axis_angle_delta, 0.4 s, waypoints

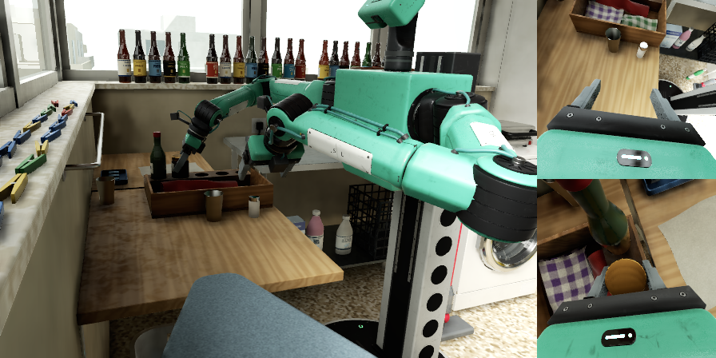R 566 -447 85, 49 -11 -86, -21 -98 1, 57. L 475 87 198, -4 -71 -71, -100 6 0, 89. Camera 828 925 450, -38 -88 -28, -92 39 3

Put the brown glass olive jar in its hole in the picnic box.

right position: -0.1 0.0 -1.5; gripper: 4.7
left position: 0.0 0.0 0.0; rotation: -1.00 -0.07 -0.06 0.1
